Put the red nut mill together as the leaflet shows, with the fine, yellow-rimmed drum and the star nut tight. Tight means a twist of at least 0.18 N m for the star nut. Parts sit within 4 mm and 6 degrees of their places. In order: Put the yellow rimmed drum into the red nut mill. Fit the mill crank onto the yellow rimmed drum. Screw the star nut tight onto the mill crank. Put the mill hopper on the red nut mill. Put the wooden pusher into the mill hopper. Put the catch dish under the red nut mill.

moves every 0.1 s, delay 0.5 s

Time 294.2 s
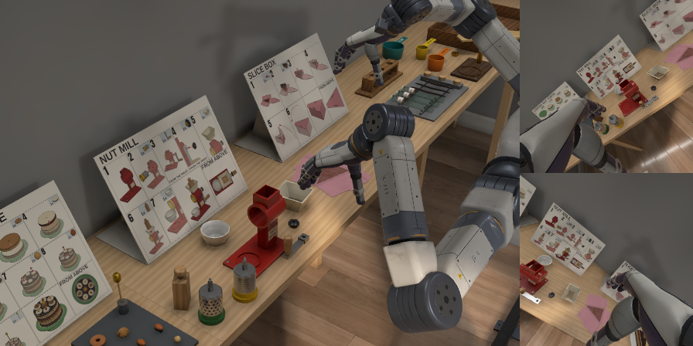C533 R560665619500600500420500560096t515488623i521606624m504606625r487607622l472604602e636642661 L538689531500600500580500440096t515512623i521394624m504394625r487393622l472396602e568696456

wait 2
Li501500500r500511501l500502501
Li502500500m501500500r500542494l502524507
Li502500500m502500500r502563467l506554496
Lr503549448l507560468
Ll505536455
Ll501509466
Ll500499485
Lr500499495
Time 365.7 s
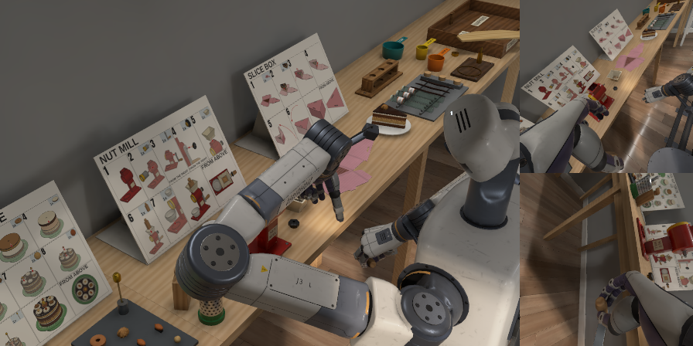C533 R575785590497590544402505481014t514532624i524563625m506560625r490543556l478542551e668702604 L533698528531595495542481411078t515499625i524407626m506406626r490460566l479461559e479663442

R474451535479521486500 L468530518492475475500
R466451538477524485500 L469531518492475475500
R459454538477526485500e431516520 L470531519492475475500
R452460535479527487500e424508516 L471530518492475475500
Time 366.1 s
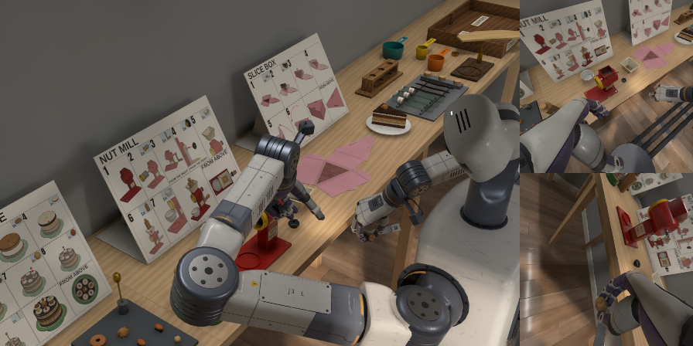C533 R574769599512595527401515493014t514532624i524563625m506560625r490543556l478542551e669696604 L522708536564577501558453434078t515499625i524407626m506406626r490460566l479461559e476674441

R446467532482528489500e422501510 L473529518492474475500
R440476528485528493500t504522492 L474529518492474476500
R436484524488527497500 L476528519492475476500
R433494519492525502500 L480527520492475475500
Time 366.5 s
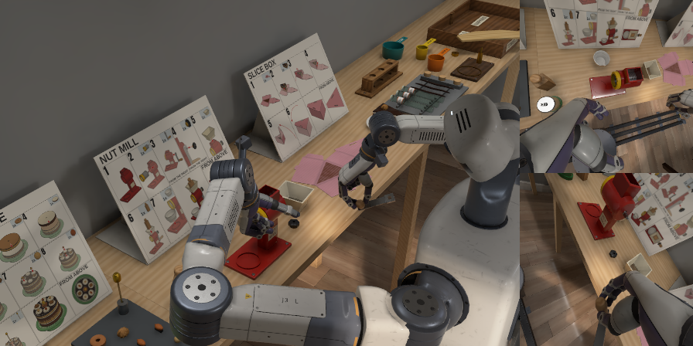C533 R566750612532595493406532513014t514532624i524563625m506560625r490543556l478542551e655702610 L510719544583551520555426462078t515499625i524407626m506406626r490460566l479461559e474685442

R432502514495522507500 L483525521492475475500
R434511507498519513500 L489519520493477478500
R435518502500516518500 L495514517494481481500
R439528498502513523500e488523492 L501507513496486487500e501505504
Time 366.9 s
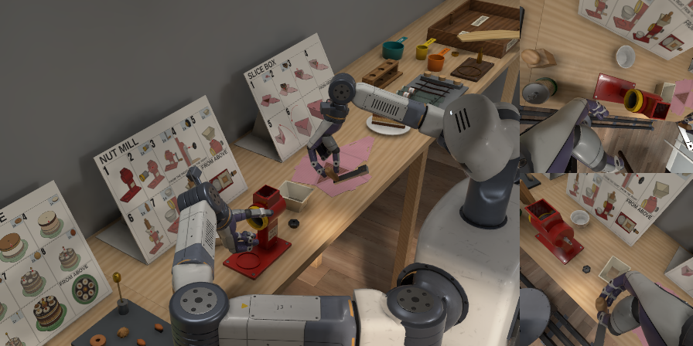C533 R545735624534583455421551534014t514532624i524563625m506560625r490543556l478542551e625703615 L499730553585525546534407489078t515499625i524407626m506406626r490460566l479461559e474695445

R443534495503510526500t505522492 L503504508498491492500
R452541492504506528500 L502500505
R463542491504503527500 L501501501
R479535495503501521500 L500500500500500500500
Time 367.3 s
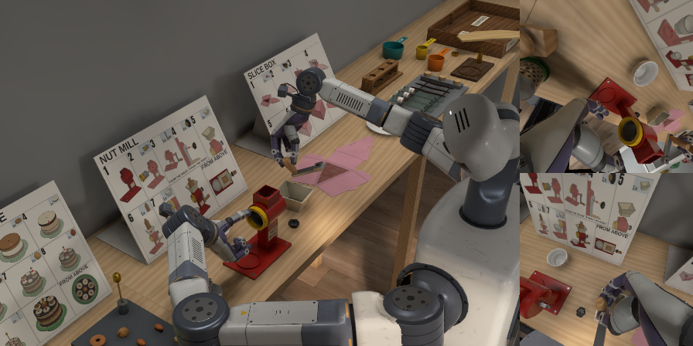C533 R517734630510579440429548551014t514532624i524563625m506560625r490543556l478542551e603704612 L491740563570505571501400507078t515499625i524407626m506406626r490460566l479461559e476704449

R491525497502501514500
R498514499501501507500
hold
R500502500500500501500
